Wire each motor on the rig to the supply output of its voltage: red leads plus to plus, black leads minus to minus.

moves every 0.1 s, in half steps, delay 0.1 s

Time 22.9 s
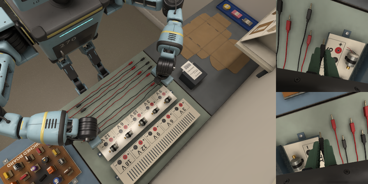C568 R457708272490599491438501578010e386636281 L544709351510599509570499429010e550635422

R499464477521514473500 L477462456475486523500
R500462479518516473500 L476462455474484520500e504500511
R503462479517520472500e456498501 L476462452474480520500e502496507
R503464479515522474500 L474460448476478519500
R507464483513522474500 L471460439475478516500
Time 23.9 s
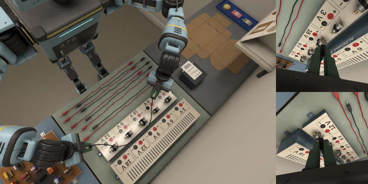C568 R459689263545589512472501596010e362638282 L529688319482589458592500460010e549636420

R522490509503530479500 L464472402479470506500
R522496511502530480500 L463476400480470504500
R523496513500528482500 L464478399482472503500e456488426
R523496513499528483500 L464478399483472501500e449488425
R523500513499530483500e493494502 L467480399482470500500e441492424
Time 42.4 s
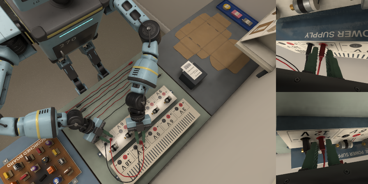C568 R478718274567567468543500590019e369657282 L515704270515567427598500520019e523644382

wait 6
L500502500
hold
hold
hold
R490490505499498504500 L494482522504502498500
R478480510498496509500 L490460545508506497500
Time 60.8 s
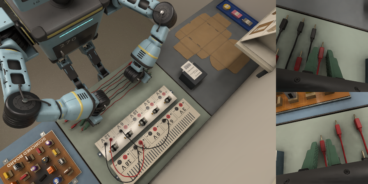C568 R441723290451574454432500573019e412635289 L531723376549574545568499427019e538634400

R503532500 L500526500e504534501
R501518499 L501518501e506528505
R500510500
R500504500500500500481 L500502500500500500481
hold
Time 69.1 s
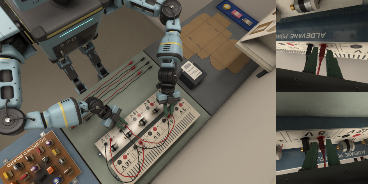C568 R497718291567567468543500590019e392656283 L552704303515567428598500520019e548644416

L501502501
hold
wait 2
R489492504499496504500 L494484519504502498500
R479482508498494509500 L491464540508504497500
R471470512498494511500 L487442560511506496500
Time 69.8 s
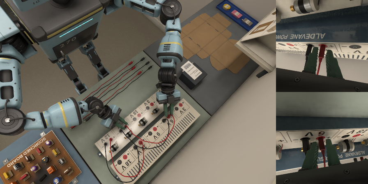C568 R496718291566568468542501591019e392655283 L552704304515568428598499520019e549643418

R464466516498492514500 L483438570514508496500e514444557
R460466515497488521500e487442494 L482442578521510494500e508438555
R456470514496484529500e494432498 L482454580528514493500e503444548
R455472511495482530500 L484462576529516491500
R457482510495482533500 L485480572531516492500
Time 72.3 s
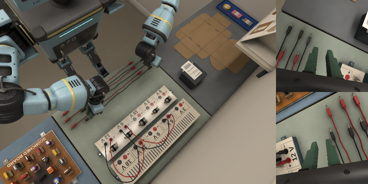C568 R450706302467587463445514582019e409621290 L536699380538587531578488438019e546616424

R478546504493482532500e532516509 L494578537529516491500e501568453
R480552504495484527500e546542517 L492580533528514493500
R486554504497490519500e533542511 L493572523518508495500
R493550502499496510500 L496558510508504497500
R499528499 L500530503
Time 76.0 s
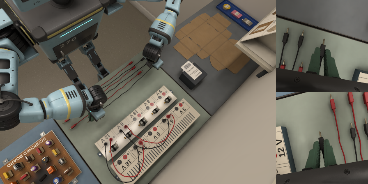C568 R454713300478595479433501574010e401628286 L540713384521595522570501429010e553631439

R539470492524506473500 L525468477473492524500
R543468490522510472500 L525466474473492524500
R545466492522514472500 L527464473475490523500
R546462493521514473500 L527464473475486523500
R548462494519516472500 L526464470474484520500
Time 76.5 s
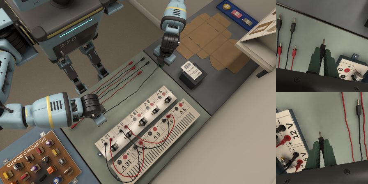C568 R465704297502600501439501580010e390629283 L547704377498600498575500434010e553632454

R551462494518520473500e481502497 L526462470474482517500
R552464495515522474500e493500499 L526462467474480517500
R555464501514522475500e496504499 L524462460475478516500
R559470509513524474500e503504500 L524464452477476514500
R562476515511526475500 L521466443477474511500
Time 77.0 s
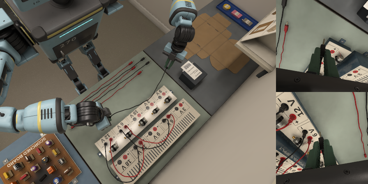C568 R478693296528595514455501589010e387631282 L554694369484595473586500448010e553633460

R565478520508528475500 L520468438477474511500
R568482525507528477500 L518472431476474509500e503494476
R570486530506528478500 L517472427478472507500
R570490532504530480500e543486511 L516472421479472506500
R573492535502532480500e551484515 L516476418480470504500
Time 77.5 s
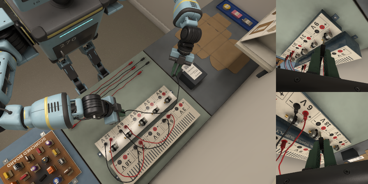C568 R494688301549586512476500597010e393631283 L558686353484586452595500468010e553633455

R573494538500532479500 L516476415482470503500
R573498541500532479500 L514478414480470501500
R573500541499532480500 L513482413480470501500
R573506541499532480500 L514488414482470500500e492484442
R569524537497532482500 L516506421483470498500
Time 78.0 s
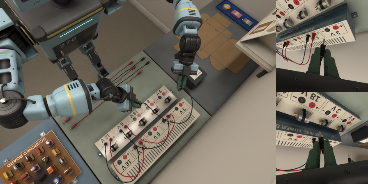C568 R516687312567574494508501600010e409630288 L562679328498574433600500498010e553631441

R559548530498530485500 L513526431484472497500
R534578519498522490500e550564525 L506560460491480498500
R512592505498512496500e526562515 L502576486496490499500
R500584500500506500500e509556508 L500576500500496500500
R499562499500504500500e505542507 L500554500500496500500
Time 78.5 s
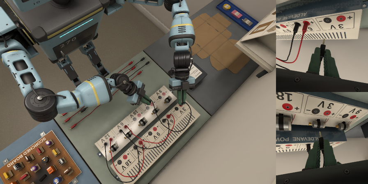C568 R528702319571567478530500596010e424644296 L565690314513567427598500518010e552633429

R499536499 L499532501
R500512500 L499512501
hold
hold
hold
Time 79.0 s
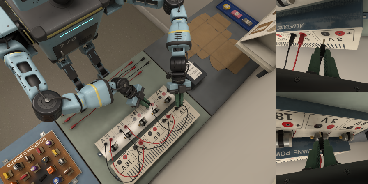C568 R528710319571567476531500595010e425650297 L565697314515567427598500520010e551636428

R499508499 L500506500
R499518499 L501514501
R499524499 L501522501
R500526500 L501526501
R500528500 L500528500
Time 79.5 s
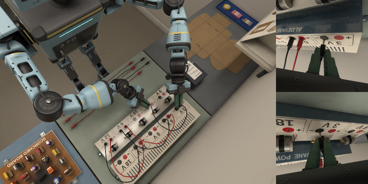C568 R528714319571567476531500595010e425652297 L565700314515567427598500520010e551638427

R500530500 L500528500
R499530501 L501530501
R499530501501500501500 L501530501
R500534500 L501534501
R500532500 L501536501
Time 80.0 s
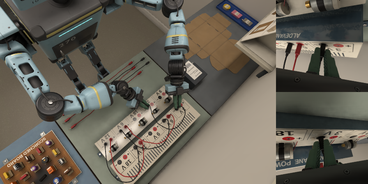C568 R528718318572565475532501595010e425657298 L565704314515566426598500520010e551641427

L501538501
hold
hold
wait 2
R500512500 L501518501
R500498500 L501502501
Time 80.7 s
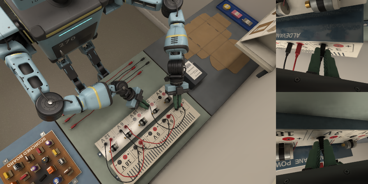C568 R528718318573564475532500595010e425657297 L565704314515564425598500520010e552642427

R499494502 L502498501
hold
hold
R499496501500500500510 L500500503501500499510
R499498501500500500509 L500502503501500499509
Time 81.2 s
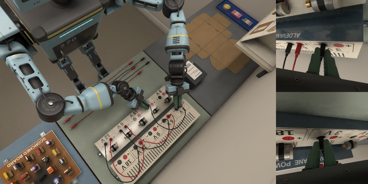C568 R528718318571567477531500595010e425656297 L565704314514567427598501520010e552641427

hold
L500504500500500500500
hold
hold
hold
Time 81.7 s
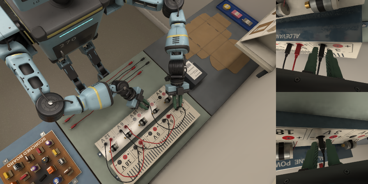C568 R528718318571567477531500595019e425656297 L565704314515567427598500520019e552641427

hold
R489492504499498504500 L496484520504502498500
R476482506498496509500 L491462543508504497500
R466470508497494513500 L487442563511506496500
R457466510497492516500e486446485 L482436575517508496500e504446562
R442466502496488523500 L475440577524512494500e501446557
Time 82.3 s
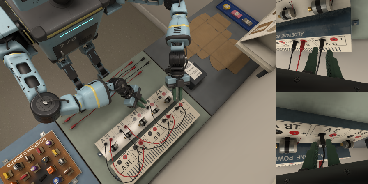C568 R523713320567571478528504596019e423651295 L563695324514571431599496517019e553636435

R429470493495484530500e485462490 L466452574528516493500e496452544
R421478487494484534500e468438482 L463470566532516491500
R418480481494482534500e467424487 L462476555533516489500
R418486478494482534500e465438488 L462490552535516491500
R419484477494482534500e464452490 L462490546535518491500
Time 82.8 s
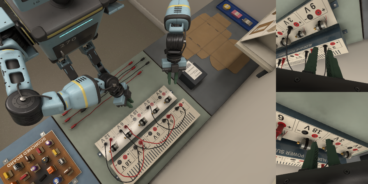C568 R503706317548586481511515598019e415634291 L554685342513586450599485501019e552624445

R418490475492484536500e465460491 L460498542535518491500
R422488474492482533500e468464493 L461496538533516489500
R422492474494482534500 L461502538533516489500
R421492475494484534500 L461504538532516491500
R423490475491484535500 L461504535532516491500
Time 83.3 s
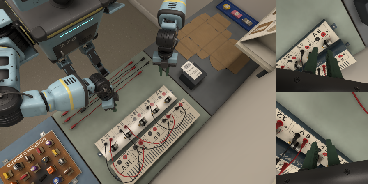C568 R481703311523596481489522597019e406624288 L544684353516596476596479480019e550616442

R423494475491482535500 L462508534535516491500
R425496474494484534500 L462512534535516491500e485476457
R426498475494484534500 L464514532532518491500e483480456
R426502475492484533500e489484501 L464518532532518491500e483486453
R428504476492484533500e490486502 L465524533533516489500e483490447
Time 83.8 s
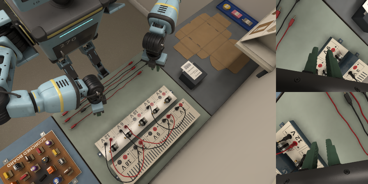C568 R463701305498597477469522593019e400619287 L535686362522597500590480461019e546611432

R430508476494482534500e496492502 L464528532533516489500
R432514477492482536500 L464536532532516491500
R435518477491482535500 L466544529532516491500
R438524480492484533500 L468554528533516489500
R438532480492484533500e507532493 L468566528533516489500
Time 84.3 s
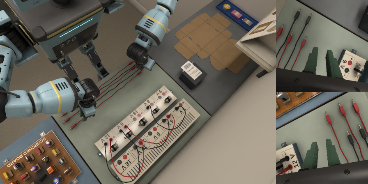C568 R444704299473591467448515584019e398618287 L526695370534591525581486442019e541611417

R441540480492484533500e509544490 L469574526532516491500
R442548481492484533500 L472582526531516490500
R448554483493484532500 L473584524529514491500
R467556489496488520500e515550495 L481576515519510493500e484574454
R486550495498494509500e504556493 L492560506508506497500e497566479
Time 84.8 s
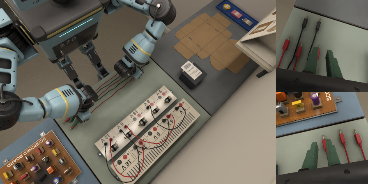C568 R427718293452575455433501574019e402628286 L517717378548575545570499428019e534624396

R496532499e495538493 L497536503
Re497514497
hold
hold
hold
hold
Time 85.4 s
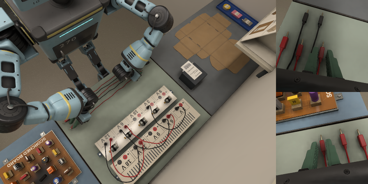C568 R426723293451574454432500573019e402635285 L516723378549574546568500427019e533633393

L501498499
hold
hold
hold
R500514500 L501514499
R501526499 L504526498501500501500
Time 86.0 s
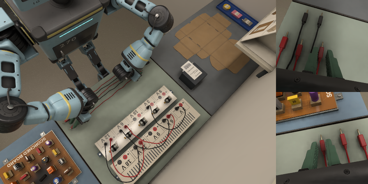C568 R426723293451574454432500573019e402635285 L517723378549574546568500427019e533633393

R501526499 L504526498
R500516500 L501518499
R499508501
R500504500
hold
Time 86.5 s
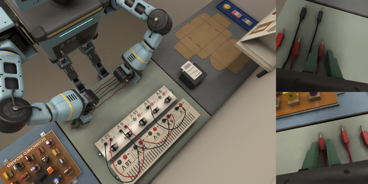C568 R427728293451574454432500573019e403639285 L517728378549574546568500427019e533637392

R500504500500500500481 L500504500499500501481
hold
L497504503
hold
L497504503
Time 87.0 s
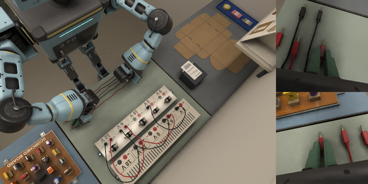C568 R427728293451574454432501573010e404639285 L517728377549574545568500427010e533637392

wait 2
R501480501511500491500 L499480501494500510500
R506456500519502482500 L503456500484500518500
R518446500522502475500 L514446496476498524500
R531454501525502474500e439466491 L524454494476496527500
R542460497525504474500e449472495 L533460489473496527500
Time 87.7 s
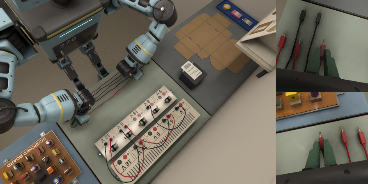C568 R428720293460584463432501573010e393633283 L518721377540584538568500427010e540630402

R548466497525504472500e453484496 L537466488473498527500
R549468498525504472500e456492496 L539468489473496527500e535486600
R551468500525506472500e462498498 L540468488473496527500e526494598
R554468499524508470500e469500499 L542466486472494526500e520498595
R555470501524508470500e474502499 L543468485473492524500
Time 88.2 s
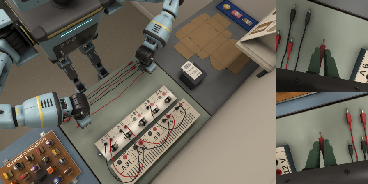C568 R441710292483597485435500576010e381629282 L528711374515598516571500429010e550625429

R561464500522512472500 L544466483473490524500
R562464502522514472500 L541464483473486524500
R564466503519518472500 L541464483473484522500
R567462503517520472500 L544462480473484519500
R568462507517522472500 L543462479476482519500
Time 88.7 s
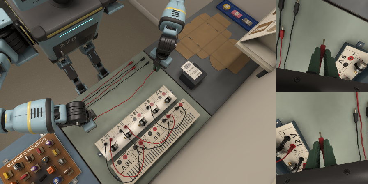C568 R457701293509599506445500583010e377630281 L539701370493599491578500437010e553627449

R570464508515524474500 L542464476477478517500
R573468514513526474500e523498501 L541464469477476514500
R578474521511528475500e527492503 L539466462477476511500
R581476526508528475500 L537468455477476511500
R583480530506530476500 L537470450478474510500
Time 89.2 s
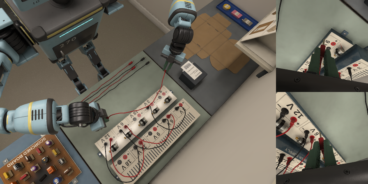C568 R477692296535593513465500594010e382630281 L550692362483593467589500454010e553630457

R585484537504532477500 L535472445479474508500e502496486
R585488540503532479500 L533474441479472506500e502494480
R588492543502532480500 L533476436480472504500e503494476
R589494547502532480500 L533478433480472504500
R591492548499534480500 L532474430480472501500
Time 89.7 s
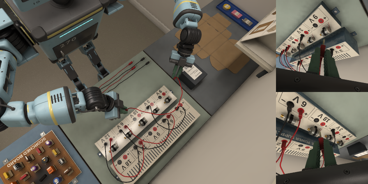C568 R497688304554584505491500600010e396629284 L559685349486584448597501475010e553630452

R589498547499534480500 L530480430482470503500
R591500548497534482500e592510541 L530482430482470500500
R589506547497536482500e597518551 L531488431482472500500e498488453
R584524544495536482500e593534555 L530504436483472498500
R573544538495532485500e587552558 L526524443486472498500
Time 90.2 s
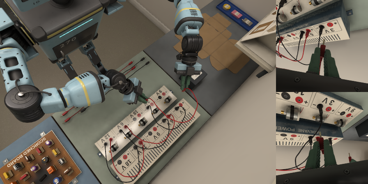C568 R524687319567572483525500597010e421631294 L568679328502572431600501504010e553629441

R544574523497522492500e558558543 L516558464491480498500
R515594508498514496500e531564525 L505580486496490499500
R501588499499508499500e516558515 L500576500499494499500
R499570499500506500500e509546511 L499560501500496500500
R499534499 L499528501500498500500
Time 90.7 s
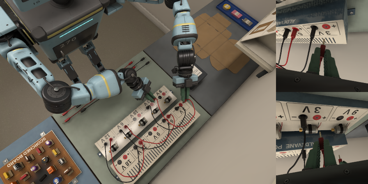C568 R535706324568567469542500591010e435646304 L571694320514567427598500519010e552632432

R497514500 L499514501
hold
hold
hold
R500504500 L500504500
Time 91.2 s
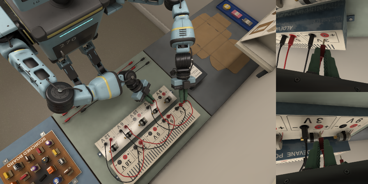C568 R534711324567567468543500590010e435649305 L571698320515567427598500520010e552634431

R500514500 L500510500
R500522500 L499518499
R500526500 L499524499
R500528500 L500528500
R499528501 L500528500
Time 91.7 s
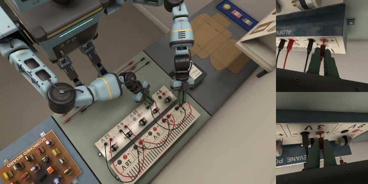C568 R535716324567567468543500590010e435652305 L571702319515567427598500520010e552635431

R500530500 L500532500
R500530500 L501530501
R500530500 L501536501
R500532500 L500536500
R500534500 L500536500
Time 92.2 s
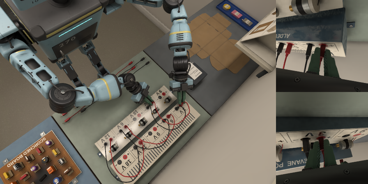C568 R534718324569565467544500590010e435655306 L571704320515565426598500520010e552638430

R500532500
R500530500
hold
hold
R500512500 L500518500
R500498500 L500502500
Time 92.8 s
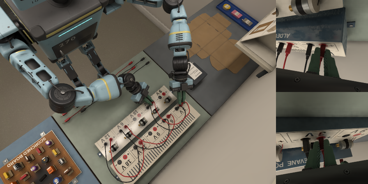C568 R534718324569564467544500590010e435656306 L571704320516565425598500520010e552639430

R500494500 L500498500
hold
hold
R499494501
hold
L500498503
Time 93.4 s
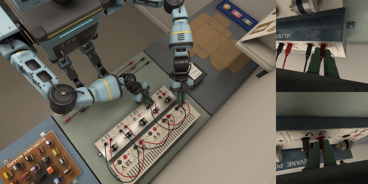C568 R535718324567567468543500590010e435655306 L571704319515567427598500520010e552638430

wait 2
R499496502498500499510 L499500504500500500510
R499498502498500499509 L499502504500500500509
R496504502 L499504502
R499506499
hold
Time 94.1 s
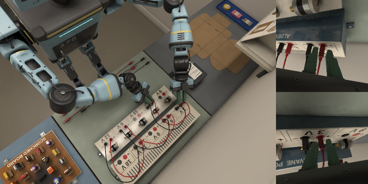C568 R534718324567566468543500590019e435655306 L571704320515567427598500520019e552638431

R500502500
hold
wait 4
L499502499
hold
L500502500
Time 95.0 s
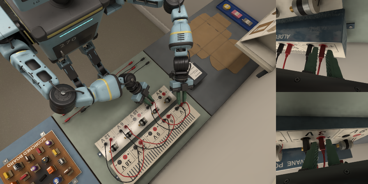C568 R534718324567567468543500590019e435655306 L571705320514567427598501520019e552638430

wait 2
R490492505499498504500 L497484519504502498500
R479480508499494510500 L491464540508504497500
R470470513499492513500e493458486 L487442560511506496500e504454556
R461468514497492516500 L482438572515506498500
R444468509497488521500 L474442575521510494500
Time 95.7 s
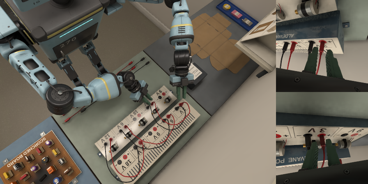C568 R531714326564570470540503592019e434650304 L570698327514570430598497517019e553632438

R428470503497486527500 L462452576526514491500
R418474497495484530500 L453464568529516491500e491460540
R412480491495482533500 L450476563531516492500
R409484489495482533500e460448476 L450486557532516491500e495482517
R409488489495482533500e460452478 L450492554532516491500e498492511
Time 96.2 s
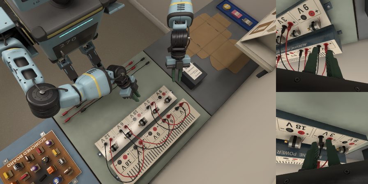C568 R511707326550583474525515596019e426636297 L560686346513583446599488504019e551622451

R410488487495482533500e461458481 L448494550532516491500e496484499
R408488486496482534500e459464483 L448496547532516491500e494476492
R408490483496482534500e461468484 L446500546532516491500e495480488
R408490483495482533500e461470487 L448502544531516492500e497492482
R408492483495482533500e462474488 L448504544531514492500e497492476
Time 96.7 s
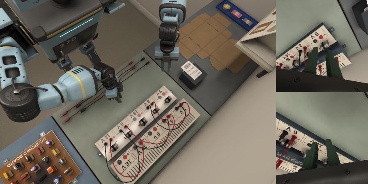C568 R487703323528593477502523597019e415625292 L546684360515594470597480485019e550618452

R410492484495482533500 L447506542532514491500
R411494483495482533500 L447508542531516490500
R413496484495482533500 L449510540531516490500
R414498486495484533500 L450512541531516492500
R414500486495484533500e479484497 L450516541531516492500e487480451
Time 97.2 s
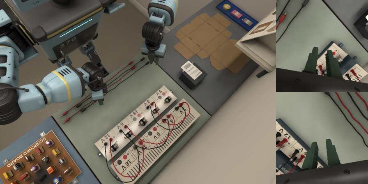C568 R463701319504597475479525594019e405620289 L532686372521598495591478466019e549614444

R415504484495482533500 L450522539531514492500e485478444
R418506484495482533500 L451524537531514490500
R420510485495482533500 L451530537532516491500
R423514488495482533500 L454536537531516492500
R426520488495482533500 L455546535529514491500
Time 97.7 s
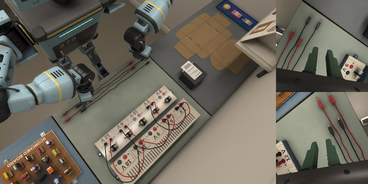C568 R440703315480593469456520588019e399618288 L519692382531593519583483447019e545610429

R428526487495482533500 L455554535529514491500
R428532487495484533500e514516499 L458562532532516491500e468534403
R433538489493484532500e523518501 L459570531532516491500e464550399
R436544488495482530500e525530498 L459578531529514491500e458564402
R441550491496484529500 L464580529525512493500
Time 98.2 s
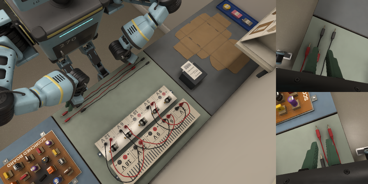C568 R421710312459582460439508579019e401622287 L507707391543582539574494433019e538618404

R460552494497490519500e511562491 L476572519517508496500
R484546497499494507500e502558491 L491554508507504498500
R494530500e495540493 L497532503
R499510501
hold
